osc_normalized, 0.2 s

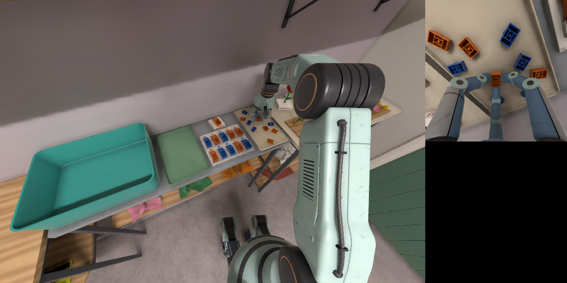R 579 -75 26, 0 0 -100, 69 73 0, 19, tips 0 -18 146, 15 9 147, -15 9 146. Camera 50 206 592, 56 -3 -83, -6 -100 0

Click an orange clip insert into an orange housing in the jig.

[-0.063, 0.068, 0.096, 0.007, -0.001, 0.042, 0.94, 0.000, 0.000, 0.000, 0.000, 0.000, 0.000, 0.000, 0.000, 0.000]
